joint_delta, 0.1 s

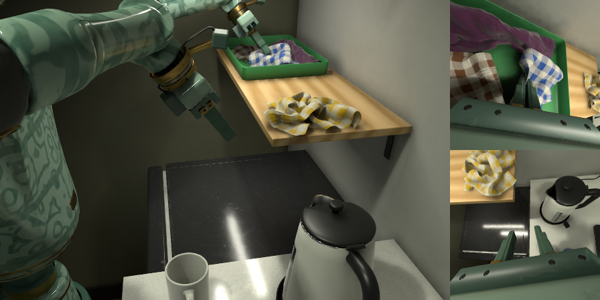R joints 140 50 -116 124 -114 79 42, 464 -189 398, 55 10 -83, 17 -98 0, 39. L joints 103 34 -84 34 134 -81 -164, 710 335 384, 53 -41 -74, -20 -91 36, 3. Torso joints 406. Base. Camera 348 -768 679, 18 86 -48, 98 -21 -1

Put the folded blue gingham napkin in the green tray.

R498500499501498499502500 L469503555492462493489498 T502 B500500500
